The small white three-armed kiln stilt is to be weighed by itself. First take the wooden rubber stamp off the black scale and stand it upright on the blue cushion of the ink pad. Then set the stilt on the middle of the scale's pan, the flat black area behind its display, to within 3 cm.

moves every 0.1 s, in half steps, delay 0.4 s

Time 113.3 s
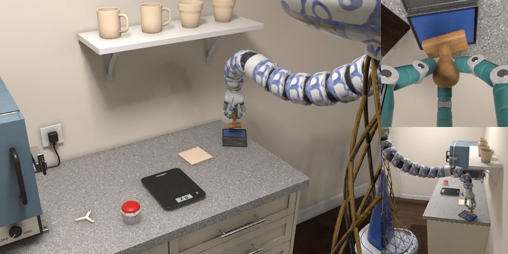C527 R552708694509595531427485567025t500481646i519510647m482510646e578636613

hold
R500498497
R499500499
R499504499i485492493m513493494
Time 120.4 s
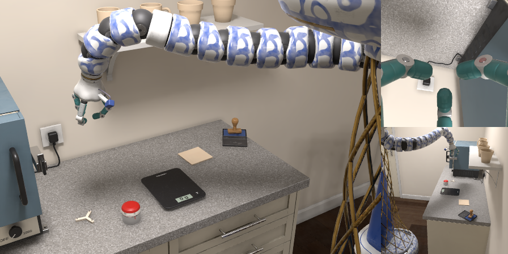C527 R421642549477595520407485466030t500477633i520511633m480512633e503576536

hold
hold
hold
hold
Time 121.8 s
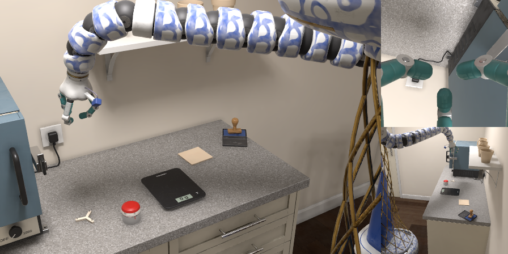C527 R414639543476595519408484465030t500477633i520511633m480512633e497565529

R504530498e501532501
R503536500e500540500
R504548498e500552500
R503552500e500556500
R503560497e500562500
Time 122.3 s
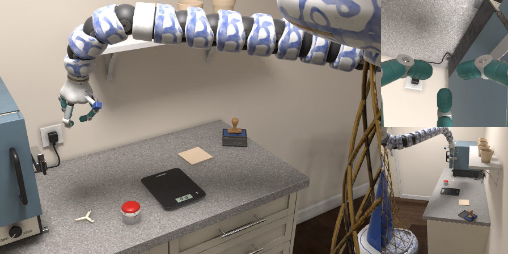C527 R414642543476595519408484464030t500477633i520511633m480512633e497567529

R501564499e500564500
R503562497e500562500
R503554500e500556500
R504552498e500556500
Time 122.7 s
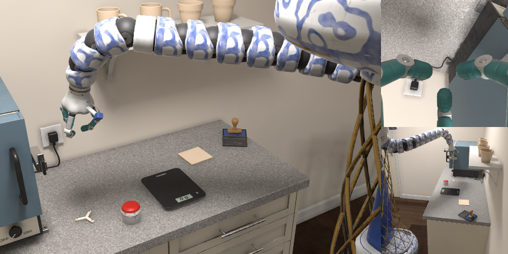C527 R414651543476595519408484465030t500477633i520511633m480512633e497575529

R503552500e500554500
R503552497e500556500
R501554499e500556500
R503552497e500556500
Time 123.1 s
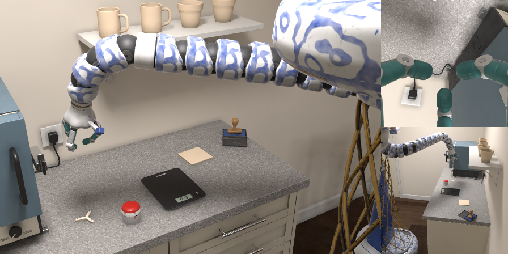C527 R414662543476595519408484465030t500477633i520511633m480512633e497586529

R503552500e500556500
R503552500e501556501
R503554500e500556500
R503554497e500556500
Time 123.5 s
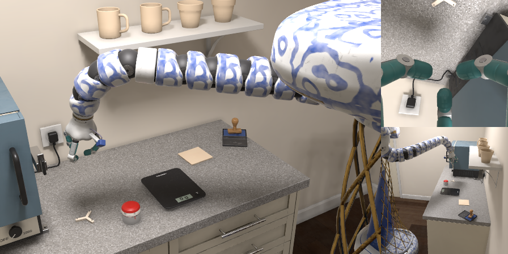C527 R414672543476595519408484465030t500477633i520511633m480512633e497596529

R503554497e500556500
R503554497e500556500
R503554500e500556500
R503554500e500556500
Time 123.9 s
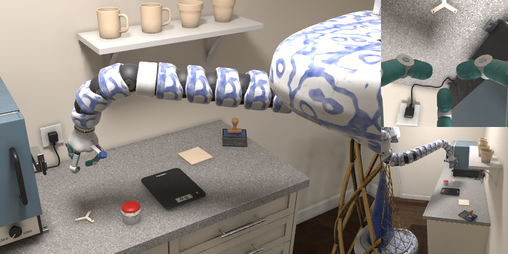C527 R414682543476595519408484465030t500477633i520511633m480512633e497606529

R503554500e500556500
R503552497e500556500
R503554497e500558500
R503552500e500556500
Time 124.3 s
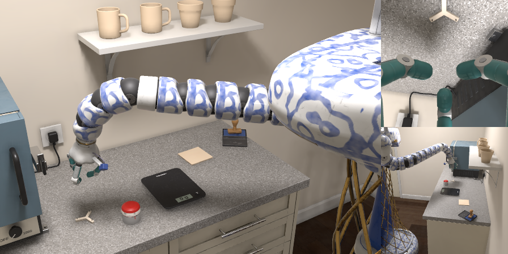C527 R414692543476595519408484465030t500477633i520511633m480512633e497616529

R503552500e500554500
R503554500e500556500
R503552497e500556500
R503554500e500558500
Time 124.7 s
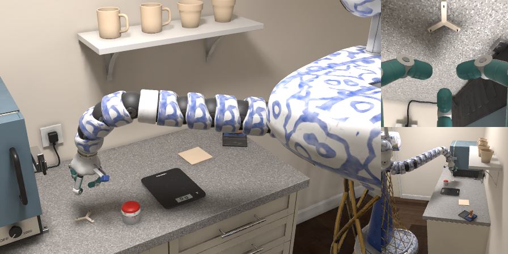C527 R414702543476595519408484464030t500477633i520511633m480512633e497626529

R501552499e500556500
R503554500e500556500
R503550497e500552500
R503542500e500548500
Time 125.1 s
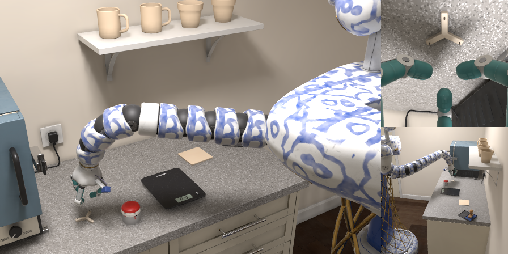C527 R414712543476595519408484464030t500477633i520511633m480512633e497636529

R501534499e500542500
R503526500e499532499
R503516497
R503506500
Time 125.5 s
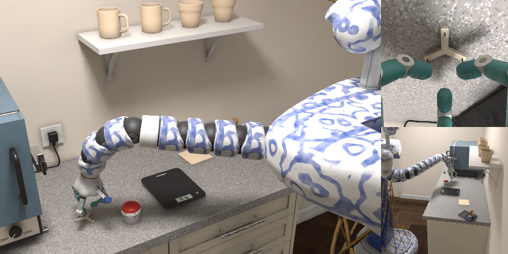C527 R414721543476595519408484464030t500477633i520511633m480512633e497646529

hold
R503502500
hold
hold
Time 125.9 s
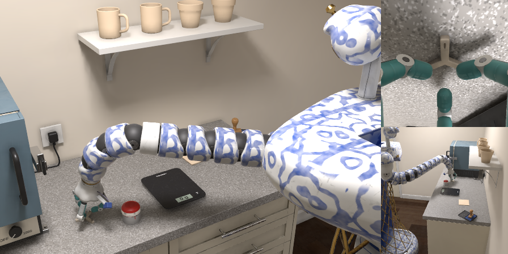C527 R414726543476595519408484465030t500477633i520511633m480512633e497652529

hold
hold
R501502499
R500506500
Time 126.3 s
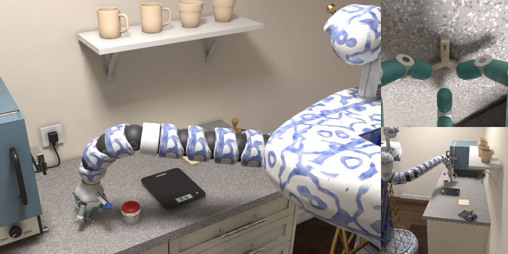C527 R414726543476595519408484465030t500477633i520511633m480512633e497652529

R497508500499498499500
R497508500
R496508502
R499508501499500499500
R499508501
R501508499
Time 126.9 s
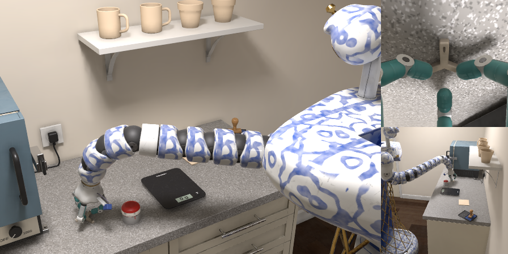C527 R413728543476595518408484464030t500477633i520511633m480512633e497653528

R501510499
R503510500
R501510499
R501508499
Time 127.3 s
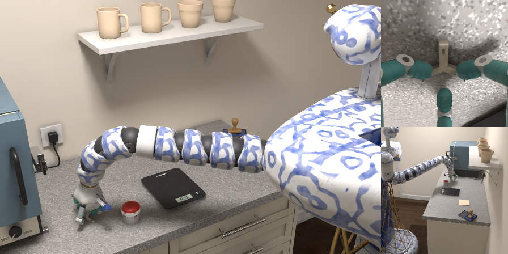C527 R413729543477596517408485464030t500477633i520511633m480512633e495654526

R501508499
R501508499
R501508499
R503498500
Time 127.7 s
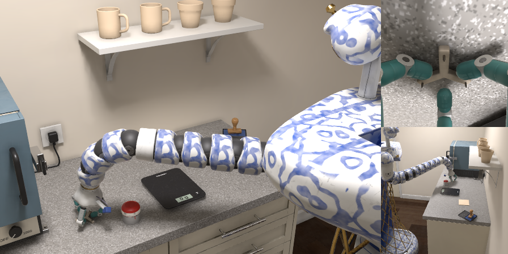C527 R413732543477596517408485464030t500477633i520511633m480512633e495656526

hold
R501496501
Rt500499501
hold
